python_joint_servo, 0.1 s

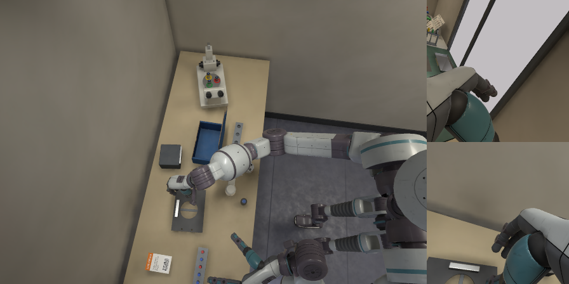R joints 75 19 -38 84 24 -92 55, 887 -104 203, -2 16 -99, 94 -34 -8, 43, tips 21 26 154, 33 90 155, 9 89 155. L joints 83 35 -29 133 20 -115 120, 690 180 578, 78 -42 -47, -47 -88 1, 119, tips 21 14 152, 30 -130 154, 6 -130 154. Torso joints 493. Base. Camera 709 176 1518, 2 -38 -92, -100 -2 -2
right.servo_j([1.308, 0.336, -0.670, 1.470, 0.411, -1.608, 0.963])
right.gripper.move(0.043)
right.move_thumb(0.021, 0.026, 0.154)
right.move_index(0.033, 0.090, 0.155)
right.move_middle(0.009, 0.089, 0.155)
left.servo_j([1.446, 0.610, -0.507, 2.322, 0.341, -2.004, 2.097])
left.gripper.move(0.119)
left.move_thumb(0.021, 0.014, 0.152)
left.move_index(0.030, -0.130, 0.154)
left.move_middle(0.006, -0.130, 0.154)
torso.move(0.493)
base.move(0.000, 0.000, 0.000)

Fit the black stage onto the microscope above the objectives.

right.servo_j([1.370, 0.256, -0.708, 1.234, 0.474, -1.551, 0.804])
left.servo_j([1.444, 0.610, -0.505, 2.323, 0.343, -2.002, 2.096])
